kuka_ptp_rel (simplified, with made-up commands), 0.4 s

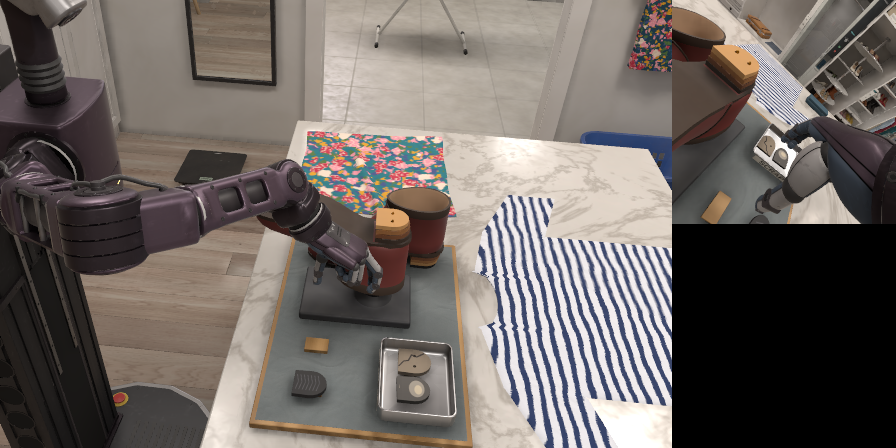R joints 120 42 -120 109 -109 59 -107, 546 -139 1076, 0 0 -100, 100 0 0, 71, tips 13 -2 105, 20 81 106, 5 81 106, -8 34 55, -18 32 49. Torso joints 694. Base. Camera 585 -879 1752, -6 79 -61, 99 11 4

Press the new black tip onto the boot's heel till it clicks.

PTP_REL {A1 -5.99, A2 10.68, A3 -3.96, A4 6.61, A5 -12.81, A6 -4.27, A7 1.68}
